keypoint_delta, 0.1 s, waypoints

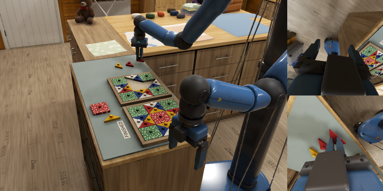R -16 674 1510, -1 100 1, 98 1 -21, 12. L 133 558 555, 0 100 0, -62 0 79, 94. Base. Camera 1610, 1 54 84, 100 -2 0

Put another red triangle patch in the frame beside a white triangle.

R490490470512500491488500509 L500500500 B500500500
